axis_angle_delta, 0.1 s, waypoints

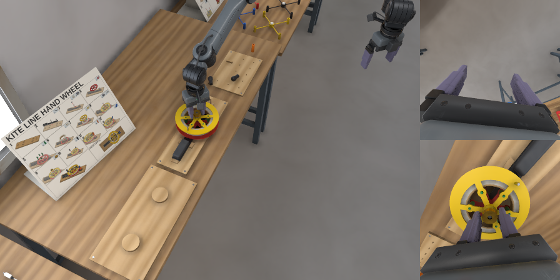R 289 -650 894, 0 0 -100, 7 -100 0, 38. L 463 -18 1118, 0 0 -100, 0 100 0, 94. Base. Camera 1260 -938 2097, -55 20 -81, 34 94 0

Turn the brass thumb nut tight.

right position: 0.1 -0.1 0.0; rotation: -0.01 0.00 1.00 36.2; gripper: 3.9
left position: 0.0 0.0 -0.1
base: 0.0 0.0 0.0
